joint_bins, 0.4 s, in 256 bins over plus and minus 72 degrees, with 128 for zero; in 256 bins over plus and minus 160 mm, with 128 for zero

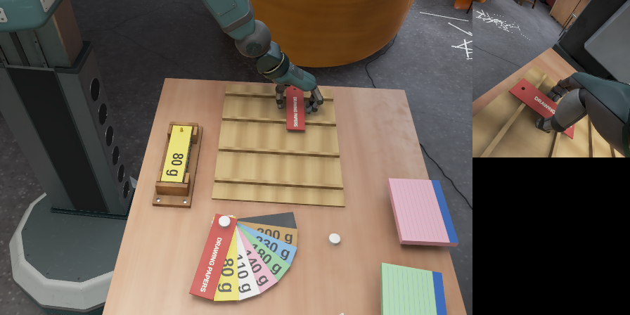R joints -98 82 65 -4 7, -55 668 845, -7 -1 -100, -5 100 -1, 53, tips 15 13 125, 21 81 126, 4 81 125. Torso joints 840. Base. Camera 756 606 1583, -64 -7 -76, -11 99 1

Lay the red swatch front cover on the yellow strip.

128 128 128 128 128 67 128 137 127 128 122 127 128 123 128 128 128 128 128
